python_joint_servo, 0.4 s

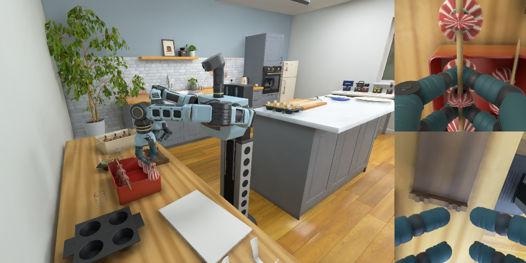R joints 114 44 -106 121 -74 81 61, 387 -120 126, -1 3 -100, -98 -21 0, 15, tips 19 -16 109, 19 16 109, -19 16 109, -19 -16 109. L joints 107 27 -101 71 -75 92 42, 562 152 164, 0 0 -100, 100 -2 0, 0, tips 19 1 130, 19 -2 129, -19 -1 129, -19 2 129. Torso joints 630. Base. Camera 773 888 540, -51 -80 -32, -84 54 -2
right.servo_j([1.995, 0.770, -1.852, 2.105, -1.289, 1.413, 1.057])
right.gripper.move(0.015)
right.move_thumb(0.019, -0.016, 0.109)
right.move_index(0.019, 0.016, 0.109)
right.move_middle(-0.019, 0.016, 0.109)
right.move_ring(-0.019, -0.016, 0.109)
left.servo_j([1.872, 0.472, -1.770, 1.236, -1.302, 1.604, 0.726])
left.gripper.move(0.000)
left.move_thumb(0.019, 0.001, 0.130)
left.move_index(0.019, -0.002, 0.129)
left.move_middle(-0.019, -0.001, 0.129)
left.move_ring(-0.019, 0.002, 0.129)
torso.move(0.630)
base.move(0.000, 0.000, 0.000)

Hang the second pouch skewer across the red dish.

right.servo_j([1.994, 0.770, -1.852, 2.106, -1.290, 1.412, 1.058])
right.move_index(0.019, 0.016, 0.108)
right.move_ring(-0.019, -0.016, 0.108)
left.servo_j([1.854, 0.269, -1.773, 1.126, -1.274, 1.572, 0.804])
left.move_thumb(0.019, -0.003, 0.127)
left.move_index(0.019, 0.006, 0.125)
left.move_middle(-0.019, 0.005, 0.126)
left.move_ring(-0.019, -0.005, 0.126)
